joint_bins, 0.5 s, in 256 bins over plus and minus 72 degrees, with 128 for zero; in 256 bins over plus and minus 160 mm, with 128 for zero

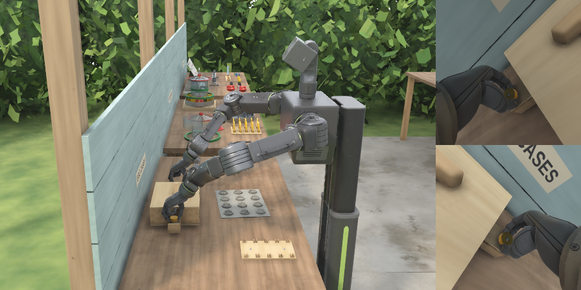R joints 82 47 -115 98 38 -47 81, 562 -216 58, -1 0 -100, 100 -2 -1, 21, tips 11 23 104, 20 57 105, 5 57 105, -8 34 53, -18 33 48. L joints 84 32 -117 96 38 -55 93, 561 117 59, -1 0 -100, -100 -2 1, 22, tips 14 -22 104, 19 -56 105, 5 -58 105, -8 -33 53, -18 -33 48. Torso joints 785. Base. Camera 438 1704 882, -3 -95 -32, -100 3 0

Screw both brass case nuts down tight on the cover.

130 119 126 125 134 108 154 71 122 97 144 130 145 134 128 144 135 128 128 129 128 128 128 131 131 124 123 144 152 90 75 127 147 134 129 121 130 128 119 131 128 128 129 127 128 128 128 128 128 128
